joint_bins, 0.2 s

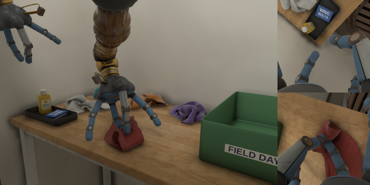R joints -3 10 -43 65 -2 -110 -15, 376 -95 51, -32 -53 -78, 41 67 -62, 0, tips 0 -6 180, 116 0 177, 1 13 176, -116 0 177. L joints -3 -39 11 139 9 -86 75, 320 301 257, 26 0 -97, -17 -98 -4, 41, tips 0 30 179, 146 0 158, 0 -30 179, -144 0 160. Torso joints 691. Base. Camera -181 -481 339, 83 50 -25, 52 -86 0

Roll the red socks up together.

122 142 117 107 148 128 142 0 128 128 128 128 128 128 128 128 128 128 128 128 128 128 128 128 128 128 128 53 128 128 128 128 128 128 128 128 128 128 128 128 128 128 128 128
